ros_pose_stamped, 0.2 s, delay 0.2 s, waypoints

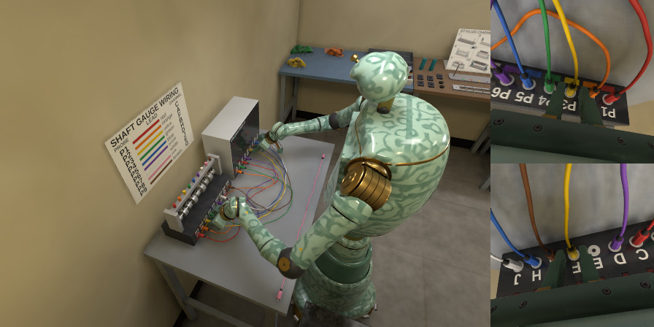R 571 -249 50, 66 2 -75, -1 100 1, 23. L 566 260 49, 64 1 -77, -1 100 1, 23. Base. Camera 121 799 1014, 32 -65 -68, -92 -40 -5
right_pose: {position: {x: 0.5709, y: -0.2485, z: 0.0496}, orientation: {x: -0.004, y: 0.935, z: 0.007, w: 0.354}}
right_gripper: {position: 0.0227}
left_pose: {position: {x: 0.5660, y: 0.2597, z: 0.0487}, orientation: {x: -0.004, y: 0.941, z: 0.006, w: 0.340}}
left_gripper: {position: 0.0228}
base: {forward: 0.0000, left: 0.0000, turn_left: 0.000}

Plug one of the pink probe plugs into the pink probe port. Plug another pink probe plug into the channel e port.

right_pose: {position: {x: 0.5234, y: -0.2565, z: 0.0809}, orientation: {x: 0.097, y: 0.930, z: -0.030, w: 0.352}}
left_pose: {position: {x: 0.5159, y: 0.2715, z: 0.0824}, orientation: {x: -0.108, y: 0.935, z: 0.043, w: 0.337}}
base: {forward: -0.0001, left: 0.0000, turn_left: 0.000}
